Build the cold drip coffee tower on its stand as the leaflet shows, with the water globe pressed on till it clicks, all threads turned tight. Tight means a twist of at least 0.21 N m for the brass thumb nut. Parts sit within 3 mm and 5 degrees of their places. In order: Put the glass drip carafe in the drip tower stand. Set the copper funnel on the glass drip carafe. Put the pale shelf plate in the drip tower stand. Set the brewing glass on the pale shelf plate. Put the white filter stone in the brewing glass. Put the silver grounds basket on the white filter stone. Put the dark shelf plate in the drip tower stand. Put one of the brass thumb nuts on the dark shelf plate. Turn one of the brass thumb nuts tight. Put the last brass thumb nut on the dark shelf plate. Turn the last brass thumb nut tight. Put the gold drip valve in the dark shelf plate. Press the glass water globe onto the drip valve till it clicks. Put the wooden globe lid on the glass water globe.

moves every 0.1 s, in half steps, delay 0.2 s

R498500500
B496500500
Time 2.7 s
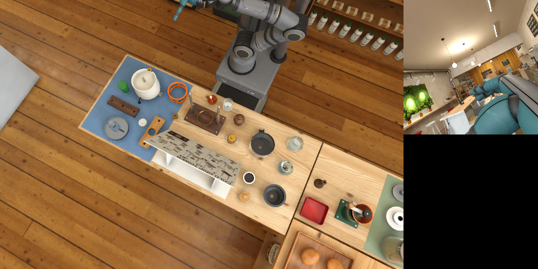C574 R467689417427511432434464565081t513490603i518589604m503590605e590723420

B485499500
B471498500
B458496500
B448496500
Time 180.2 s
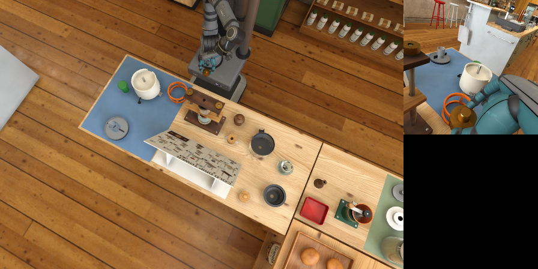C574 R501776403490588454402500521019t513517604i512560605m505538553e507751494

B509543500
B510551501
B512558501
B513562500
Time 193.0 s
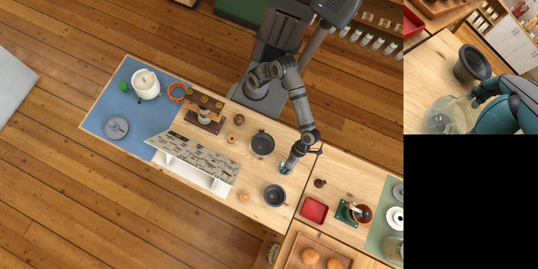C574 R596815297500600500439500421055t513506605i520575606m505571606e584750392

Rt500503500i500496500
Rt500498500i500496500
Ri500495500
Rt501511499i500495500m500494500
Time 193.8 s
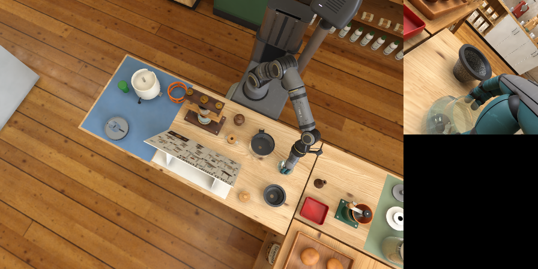C574 R596815297500600500439500421045t513510605i520568606m505567605e584750392

R493460503
R482428509
R468400516500502500500
R452382526
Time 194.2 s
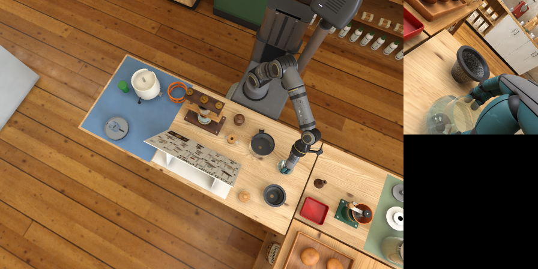C574 R596812298500600500439500421044t512511605i520568605m505567605e584750393

R441374534500504500500
R431374540500504500500
R424378545500506500500
R421382550500506500500
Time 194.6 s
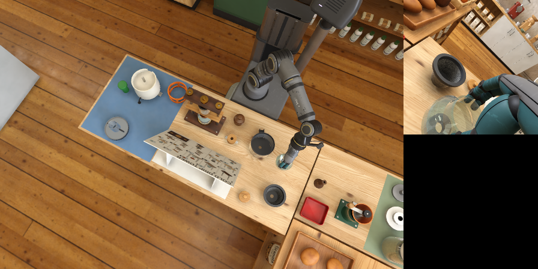C574 R589794302500600500438500421044t512511605i520568605m505567605e579748398

R418388558500508500500
R414394565500508500500
R411402571500510500500
R408410578502510500500
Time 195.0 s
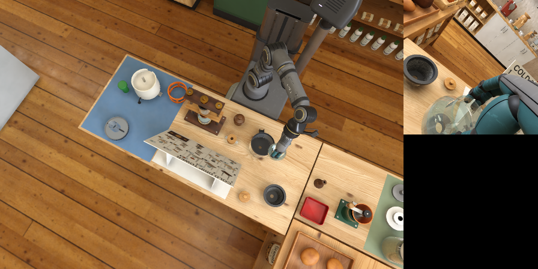C574 R576775310500600500435500424044t512511605i520568605m505567605e574746406

R407418584502512500500e462500552
R404424588502512500500
R406430590500512500500
R403432592500514500500
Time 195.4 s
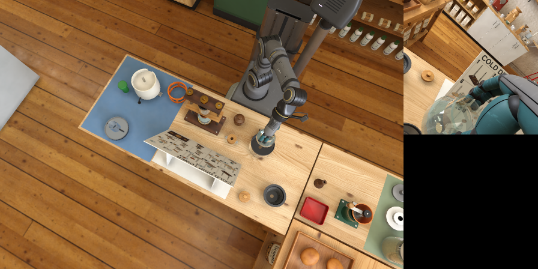C574 R562760323500600500431500427044t512511605i520568605m505567605e569745414

R405434592500514500500
R403436594502516500500
R404440596502516500500t504534490
R402446597502518500500
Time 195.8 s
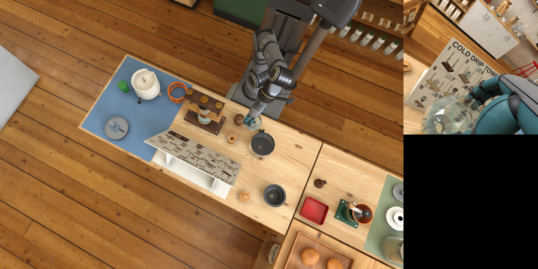C574 R547749337500600499426500433044t512511605i520568605m505567605e563746422

R398454599502518500500
R396464598502518500500e482510531
R394474600500518500500
R392486600500518500500
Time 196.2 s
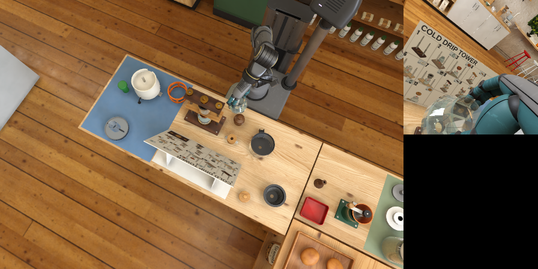C574 R531741353500600500420500440044t513511605i520568605m505567605e561747427

R390498599500518500500
R395508592502516502500
R405514582502514502500e485516534
R427516562502512500500
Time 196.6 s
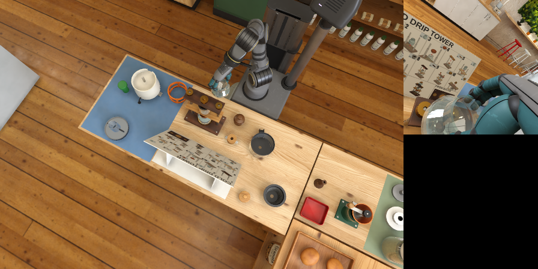C574 R514739370501600500414500448044t513511605i520568605m505567605e558749433

R456510537
R481504517500504500500
R493500505
hold
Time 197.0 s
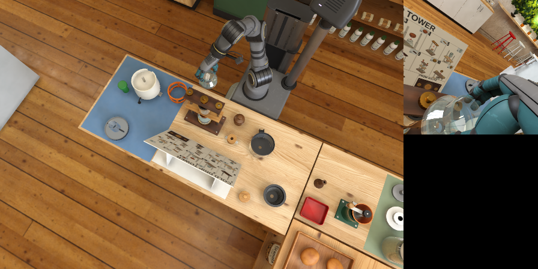C574 R503741379500600500412500453044t513511605i520568605m505567605e556751437

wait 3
R501500496
hold
R501500496
hold
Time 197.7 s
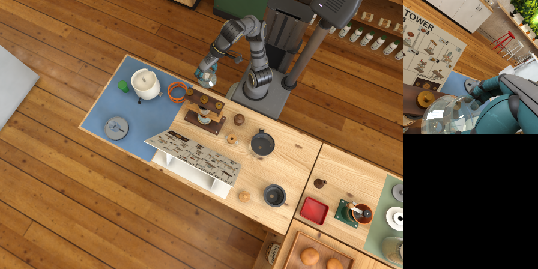C574 R502741380500600500411500454044t513511605i520568605m505567605e556751438

hold
R493502474
R487504451
R480506425502500500500
R477510418
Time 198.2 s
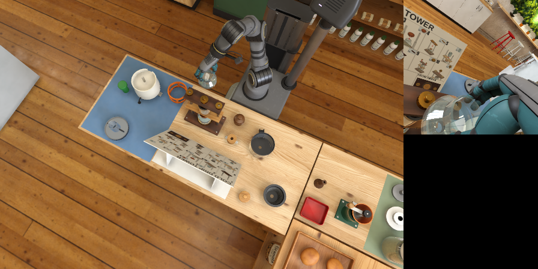C574 R502741379500600500411500454044t513511605i520568605m505567605e556751437

R482516433502500500500
R488522457
R494530478
R496532491
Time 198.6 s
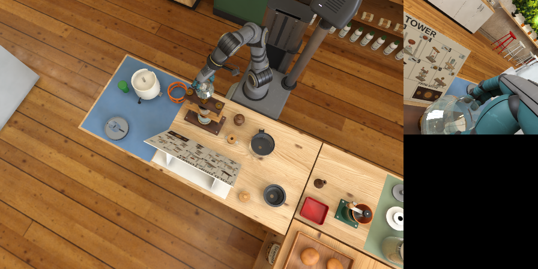C574 R499743367500600501411501454044t513511605i520568605m505567605e556748428

R498524498t502534490e492508523
hold
hold
R498504498
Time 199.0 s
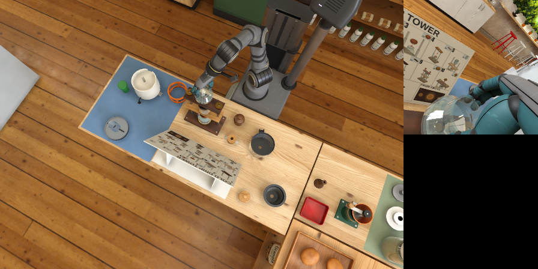C574 R499748365500600501411501454044t513511605i520568605m505567605e556748429

hold
hold
R498510498
R498518500
R498526500
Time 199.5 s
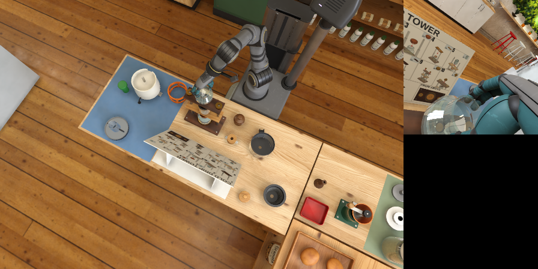C574 R499748365500600501411500454044t513511605i520568605m505567605e555749430

R498530498
R498530498t503535490i498482497
R498526498
R498520498
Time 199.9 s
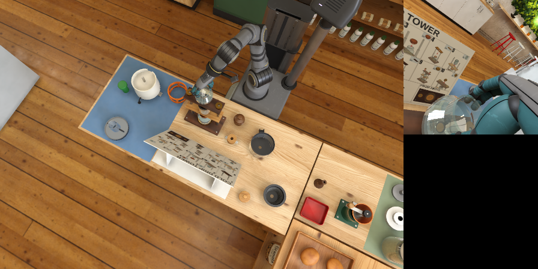C574 R499749365499600500411499454044t513511604i520567605m505567604e555749431

R498512498
R498504498
R498498500
R498498500
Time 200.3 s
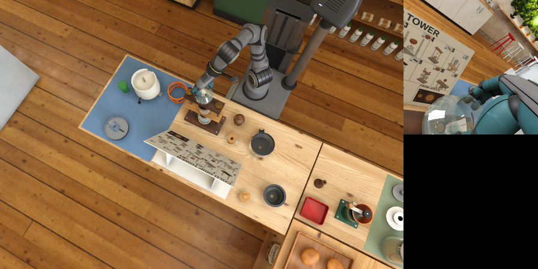C574 R499749365499600500411499454044t513511605i520567605m505567604e556749432

hold
hold
hold
Rt502527494i499486498m500487497
Rt501509499i499495499m500495499
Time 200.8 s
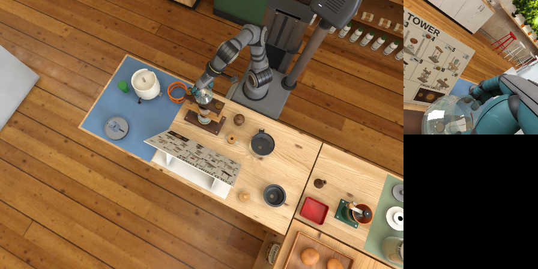C574 R498749365500600501411500454044t513511605i520568605m505567604e556749431

R500498498t500499500i500501500m500501500
Rt500499500
Rt500499500i500502500m500502500
Rt500499500i500502500m500502500
R498500500t500494499i500506500m500506500
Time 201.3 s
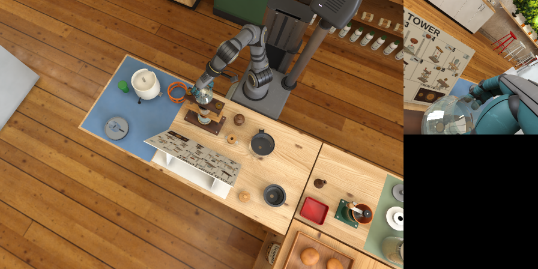C574 R499748365500600501411500454049t513508605i521570605m505569604e556749430

R498498500t500491499i499509500m500511500
R500482498t500494500i499506500m500508501
R505468493i499502500m500503501
R519468477496502499500t500501500i500499500
R532480461494506499500
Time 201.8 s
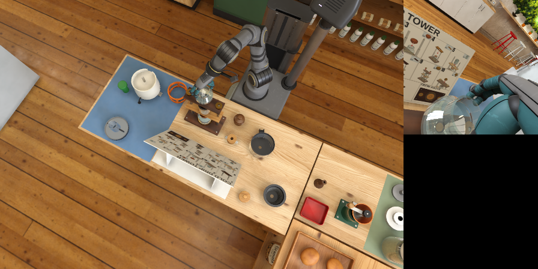C574 R499748365500600501411501454065t513501604i520577605m505578605e556748430

R552504439490508498500t500501500
R567526423488512498500
R580544413486512497500e509498506
R585554408484514497500e507498503
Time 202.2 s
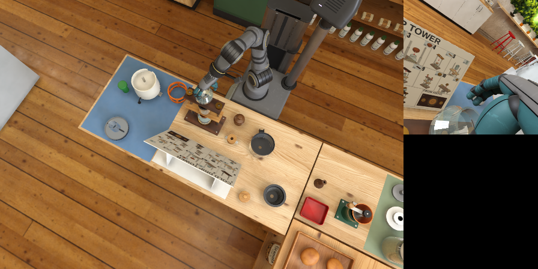C574 R503744359501600498410500456063t512502604i520577605m505577606e558747425

R587558407484514497500e506498499
R589562409484514497500
R589564409484514497500
R589566409484514497500
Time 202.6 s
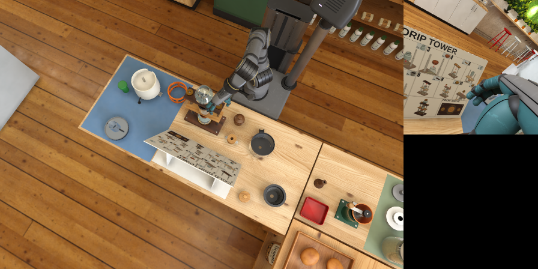C574 R516752345501600490407498463063t512502604i520577605m505577606e560747425

R587568409484514497500
R583570408484514497500
R575574406482514497500
R567578405482516497500
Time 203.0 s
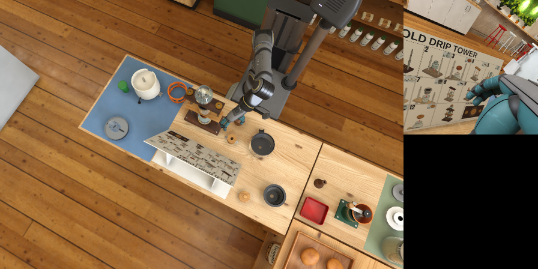C574 R531762330501598482404496471063t512502604i520577605m505577606e563746421

R555582403480516496500
R547588403479518494500
R537592401474520495500
R531594400474522495500
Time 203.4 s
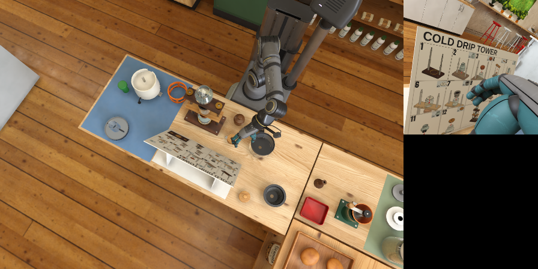C574 R542774314501596473402495480063t512502604i520577605m505577606e568745412

R525596399472524495500
R521596400472524495500
R519596400472524495500e552540406
R517596401472524495500
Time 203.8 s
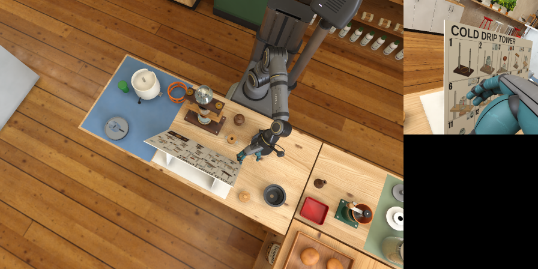C574 R548789297499592460400495492063t512502604i520577605m505577606e575747399

R514592405472524495500
R510584416474522495500
R505558442
R502532470490508498500
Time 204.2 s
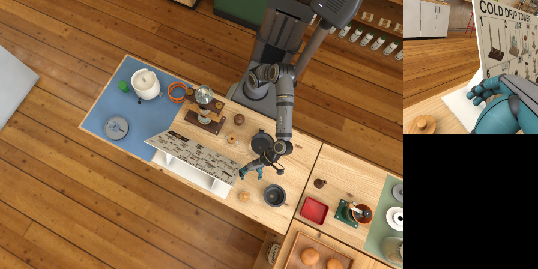C574 R551805281495585447400498507063t512502604i520577605m505577606e583754384

hold
hold
hold
hold
